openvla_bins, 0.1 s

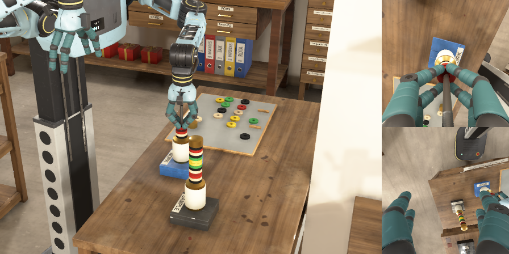R -290 -173 1385, -1 88 47, 52 -40 76, 112, tips 19 -66 131, 19 66 131, -19 66 131, -19 -66 131. L -27 -14 1687, -1 88 47, -100 -5 7, 1, tips 21 8 129, 19 -9 129, -19 -8 129, -19 12 130. Base. Camera 953, 1 -88 -47

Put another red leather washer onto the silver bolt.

128 128 128 128 128 128 255 128 128 128 128 128 128 128 128 128 128 128 128 128 128 128 128 130 129 0 128 130 129 128 125 130 128 125 130 128 131 130 128 128 128
